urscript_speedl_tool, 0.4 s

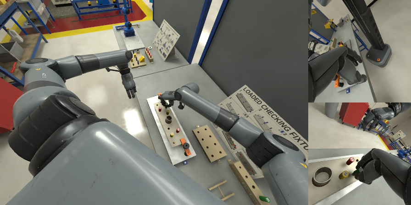R 84 626 395, 1 100 0, -87 1 50, 10, tips 17 33 123, 25 60 124, 6 59 125, -13 42 57. L -163 584 460, 0 100 1, -44 -1 90, 42, tips 17 -17 124, 26 -76 125, 6 -76 124, -13 -40 66. Base. Camera 728, 0 83 55, 100 0 0

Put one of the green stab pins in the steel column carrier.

speedl(in_tool([-0.001, 0.000, 0.025, 0.00, 0.00, 0.00]), a=5) # right
rq_move(255) # right
set_thumb([0.000, 0.000, 0.000]) # right
set_index([0.000, 0.000, 0.000]) # right
set_middle([0.000, 0.000, 0.000]) # right
set_ring([0.000, 0.000, 0.000]) # right
speedl(in_tool([0.000, 0.000, 0.000, 0.00, 0.00, 0.00]), a=5) # left
rq_move(142) # left
set_thumb([0.000, 0.000, 0.000]) # left
set_index([0.000, 0.000, 0.000]) # left
set_middle([0.000, 0.000, 0.000]) # left
set_ring([0.000, 0.000, 0.000]) # left
set_base([0.000, 0.000, 0.000])
